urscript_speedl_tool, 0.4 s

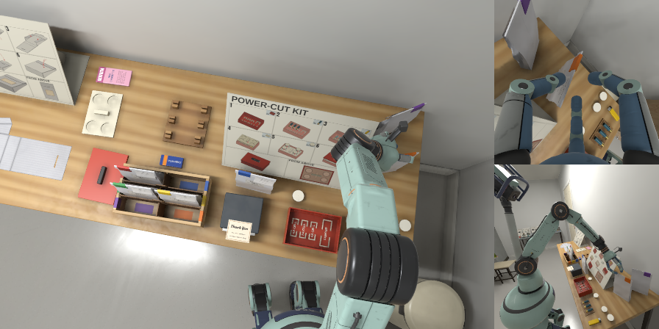R 414 1001 244, 69 71 11, 17 -1 -99, 38, tips 0 -26 147, 24 13 147, -24 13 146. Base. Camera 1222, 0 98 21, 100 0 0

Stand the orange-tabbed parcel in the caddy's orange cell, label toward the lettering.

speedl(in_tool([-0.039, 0.004, 0.078, 0.00, 0.00, 0.00]), a=5)
rq_move(214)
set_thumb([0.000, 0.014, 0.000])
set_index([-0.014, -0.006, 0.000])
set_middle([0.010, -0.005, 0.000])
set_base([0.000, 0.000, 0.000])
